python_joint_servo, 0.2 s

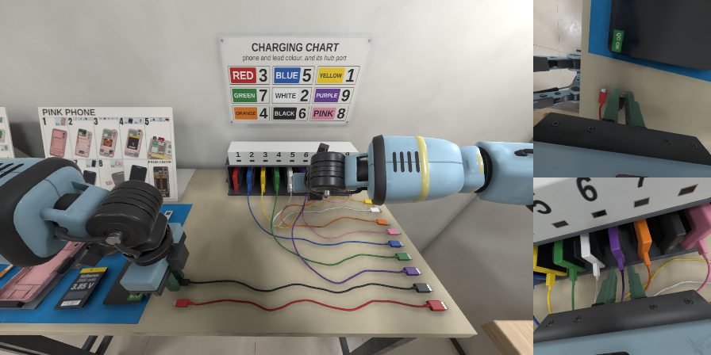R joints 133 29 -111 101 -124 65 -96, 641 -126 57, 64 -1 -77, -1 -100 1, 20. L joints 140 48 -114 131 -85 75 -10, 383 191 27, -1 0 -100, 100 -1 -1, 12. Torso joints 362. Base. Head 0 37. Camera 217 0 426, 80 0 -61, 0 -100 0
right.servo_j([2.318, 0.505, -1.932, 1.762, -2.158, 1.133, -1.667])
right.gripper.move(0.020)
left.servo_j([2.448, 0.833, -1.988, 2.293, -1.481, 1.301, -0.181])
left.gripper.move(0.012)
torso.move(0.362)
base.move(0.000, 0.000, 0.000)
head.move(0.000, 0.651)

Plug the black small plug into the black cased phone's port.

right.servo_j([2.375, 0.485, -1.930, 1.879, -2.165, 1.229, -1.627])
right.gripper.move(0.022)
left.servo_j([2.478, 0.764, -1.965, 2.136, -1.370, 1.349, -0.358])
left.gripper.move(0.000)
